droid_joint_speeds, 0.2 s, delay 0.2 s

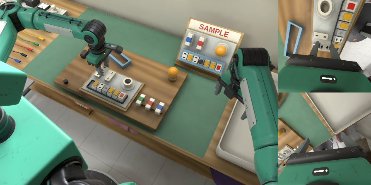R joints 111 56 -104 95 -78 92 -126, 604 -361 219, 0 1 -100, -28 -96 -1, 110. L joints 86 44 -86 117 88 -93 -6, 503 162 115, 1 0 -100, -98 -19 -1, 39. Torso joints 565. Camera 68 -448 942, 43 40 -81, 64 -77 -4

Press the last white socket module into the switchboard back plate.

[0.00, -0.01, 0.00, -0.01, 0.01, 0.01, -0.01, 0.00, -0.04, 0.14, -0.05, 0.21, -0.05, 0.05, 0.08, 1.00, -0.006]
